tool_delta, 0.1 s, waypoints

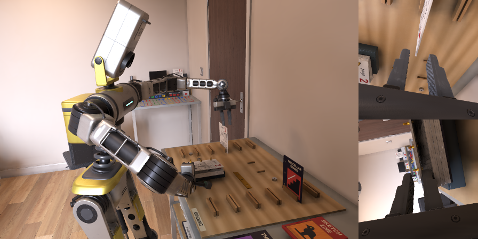R 31 525 1037, 22 15 96, 3 99 -16, 14. L 235 422 1361, 6 97 -25, 98 -1 20, 26. Base. Camera 604, -1 27 96, 100 5 0

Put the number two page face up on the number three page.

R500500500501501501504 L504498516501501500500 B500500500
